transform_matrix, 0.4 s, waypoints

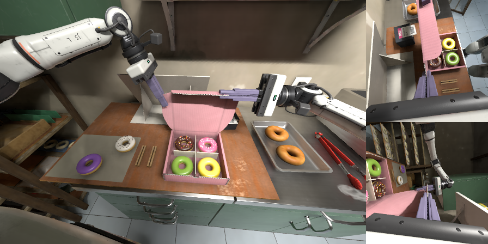R 534 -6 281, -20 98 0, 25 5 97, 2. L 523 202 219, 9 -37 -92, -98 -20 -1, 2. Base. Head 16 42. Camera 151 23 482, 72 20 -67, 27 -96 0
right matrix: -0.947 0.249 -0.203 0.534 -0.197 0.050 0.979 -0.006 0.254 0.967 0.002 0.281; gripper: 0.002
left matrix: 0.184 -0.979 0.087 0.523 -0.906 -0.203 -0.372 0.202 0.382 -0.010 -0.924 0.219; gripper: 0.002
base: 0.000 0.000 0.000
head: 0.275 0.732

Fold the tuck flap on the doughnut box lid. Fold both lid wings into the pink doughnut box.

right matrix: -0.919 -0.342 -0.196 0.536 -0.185 -0.065 0.981 -0.005 -0.348 0.937 -0.003 0.264; gripper: 0.000
left matrix: 0.184 -0.979 0.082 0.522 -0.906 -0.202 -0.373 0.203 0.382 -0.006 -0.924 0.219; gripper: 0.000
base: 0.000 0.000 0.001
head: 0.273 0.733
